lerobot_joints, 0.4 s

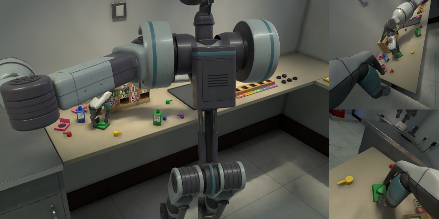R joints 76 -7 -88 82 77 -59 -33, 418 414 34, -1 0 -100, -44 90 0, 24, tips 21 27 153, 22 89 155, 9 55 82. L joints 105 141 -98 125 114 -52 -49, 205 631 234, 0 -1 -100, -93 36 0, 27, tips 21 -25 153, 22 -90 155, 9 -55 93. Torso joints 509. Camera -1004 349 897, 85 -16 -49, -18 -98 2
{"right_j1.pos": 76.3, "right_j2.pos": -6.7, "right_j3.pos": -87.8, "right_j4.pos": 82.2, "right_j5.pos": 77.0, "right_j6.pos": -59.3, "right_j7.pos": -33.1, "right_grip.pos": 20, "right_thumb_x.pos": 21.1, "right_thumb_y.pos": 27.5, "right_thumb_z.pos": 152.7, "right_index_x.pos": 22.0, "right_index_y.pos": 89.4, "right_index_z.pos": 154.6, "right_middle_x.pos": 8.6, "right_middle_y.pos": 55.0, "right_middle_z.pos": 81.6, "left_j1.pos": 104.7, "left_j2.pos": 141.0, "left_j3.pos": -97.9, "left_j4.pos": 125.0, "left_j5.pos": 114.2, "left_j6.pos": -51.9, "left_j7.pos": -48.6, "left_grip.pos": 22, "left_thumb_x.pos": 21.0, "left_thumb_y.pos": -25.4, "left_thumb_z.pos": 153.3, "left_index_x.pos": 22.0, "left_index_y.pos": -90.4, "left_index_z.pos": 155.0, "left_middle_x.pos": 8.9, "left_middle_y.pos": -54.6, "left_middle_z.pos": 92.9, "t1.pos": 508.7}

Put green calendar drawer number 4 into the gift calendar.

{"right_j1.pos": 78.7, "right_j2.pos": -6.0, "right_j3.pos": -88.4, "right_j4.pos": 85.9, "right_j5.pos": 76.5, "right_j6.pos": -58.2, "right_j7.pos": -39.1, "right_grip.pos": 30, "right_thumb_x.pos": 21.0, "right_thumb_y.pos": 17.9, "right_thumb_z.pos": 153.7, "right_index_x.pos": 20.9, "right_index_y.pos": 98.3, "right_index_z.pos": 154.6, "right_middle_x.pos": 8.6, "right_middle_y.pos": 55.2, "right_middle_z.pos": 88.6, "left_j1.pos": 104.7, "left_j2.pos": 141.0, "left_j3.pos": -97.9, "left_j4.pos": 125.0, "left_j5.pos": 114.2, "left_j6.pos": -51.9, "left_j7.pos": -48.6, "left_grip.pos": 22, "left_thumb_x.pos": 21.2, "left_thumb_y.pos": -25.8, "left_thumb_z.pos": 153.7, "left_index_x.pos": 21.4, "left_index_y.pos": -89.8, "left_index_z.pos": 154.9, "left_middle_x.pos": 8.9, "left_middle_y.pos": -54.7, "left_middle_z.pos": 92.9, "t1.pos": 508.8}
